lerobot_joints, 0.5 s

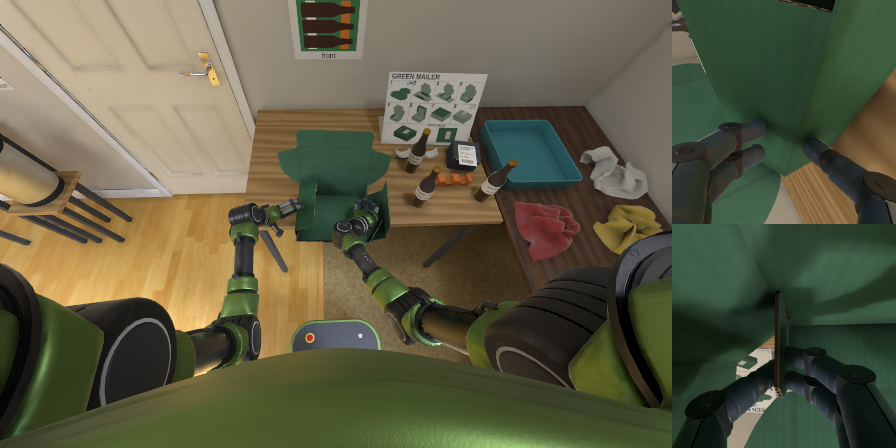R joints -27 7 64 -76 -75 -6, 618 -131 57, 87 -16 -46, 14 99 -9, 0, tips 0 -7 145, 12 7 146, -12 6 146. L joints 5 0 89 16 -66 -75, 580 146 93, 53 -74 -42, 3 51 -86, 30, tips 0 24 145, 12 -23 147, -12 -23 147. Torso joints 725. Base. Camera 95 27 913, 45 -3 -89, -4 -100 2
{"right_j1.pos": -27.1, "right_j2.pos": 7.2, "right_j3.pos": 63.8, "right_j4.pos": -75.6, "right_j5.pos": -74.7, "right_j6.pos": -6.3, "right_grip.pos": 0, "right_thumb_x.pos": 0.0, "right_thumb_y.pos": -7.4, "right_thumb_z.pos": 144.8, "right_index_x.pos": 11.5, "right_index_y.pos": 6.8, "right_index_z.pos": 146.4, "right_middle_x.pos": -11.5, "right_middle_y.pos": 5.6, "right_middle_z.pos": 145.5, "left_j1.pos": 5.2, "left_j2.pos": 0.2, "left_j3.pos": 89.3, "left_j4.pos": 16.3, "left_j5.pos": -65.8, "left_j6.pos": -75.3, "left_grip.pos": 24, "left_thumb_x.pos": 0.0, "left_thumb_y.pos": 24.1, "left_thumb_z.pos": 145.4, "left_index_x.pos": 11.5, "left_index_y.pos": -23.4, "left_index_z.pos": 146.5, "left_middle_x.pos": -11.5, "left_middle_y.pos": -23.0, "left_middle_z.pos": 146.7, "t1.pos": 724.9, "forward.pos": 0.0, "left.pos": 0.0, "turn_left.pos": 0.0}

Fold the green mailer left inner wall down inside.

{"right_j1.pos": -27.0, "right_j2.pos": 7.4, "right_j3.pos": 63.3, "right_j4.pos": -75.5, "right_j5.pos": -74.7, "right_j6.pos": -6.5, "right_grip.pos": 0, "right_thumb_x.pos": 0.0, "right_thumb_y.pos": 22.1, "right_thumb_z.pos": 125.1, "right_index_x.pos": 11.5, "right_index_y.pos": -19.8, "right_index_z.pos": 131.0, "right_middle_x.pos": -11.5, "right_middle_y.pos": -13.4, "right_middle_z.pos": 136.1, "left_j1.pos": -0.5, "left_j2.pos": 1.7, "left_j3.pos": 92.0, "left_j4.pos": 2.0, "left_j5.pos": -71.3, "left_j6.pos": -72.5, "left_grip.pos": 24, "left_thumb_x.pos": 0.0, "left_thumb_y.pos": 23.9, "left_thumb_z.pos": 145.4, "left_index_x.pos": 11.5, "left_index_y.pos": -22.0, "left_index_z.pos": 146.5, "left_middle_x.pos": -11.5, "left_middle_y.pos": -22.9, "left_middle_z.pos": 146.1, "t1.pos": 724.7, "forward.pos": 0.1, "left.pos": 0.1, "turn_left.pos": 0.0}
